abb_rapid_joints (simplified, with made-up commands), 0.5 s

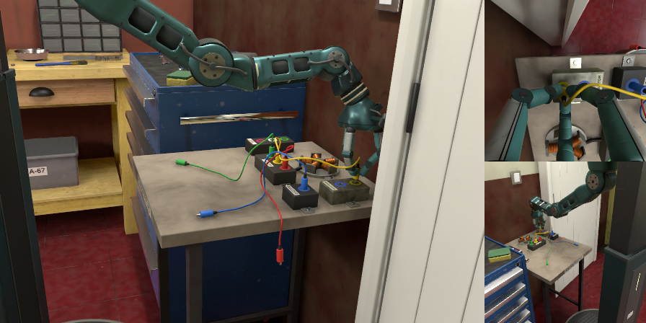R joints -5 50 48 -25 -61 -157, 690 -17 866, -1 -17 -98, -96 29 -4, 7, tips 0 -13 151, 8 5 150, -11 6 151. Torso joints 650. Base. Camera 338 -949 1246, 9 93 -36, 100 -9 3
MoveAbsJ [-4.6,49.8,47.7,-24.7,-61.5,-157.0], v10, fine, tool0;
g_MoveTo 7.3;
Set_thumb [0.0,-13.2,151.4];
Set_index [8.5,4.9,149.7];
Set_middle [-11.1,6.4,150.9];
Set_torso [650.4];
Set_base [0.0,0.0,0.0];

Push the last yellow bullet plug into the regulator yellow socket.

MoveAbsJ [-4.6,50.0,44.0,-25.6,-58.3,-155.3], v30, fine, tool0;
g_MoveTo 19.4;
Set_thumb [0.0,13.3,134.4];
Set_index [-20.0,-11.1,125.7];
Set_middle [19.4,-11.6,124.9];
Set_base [0.1,0.0,0.0];
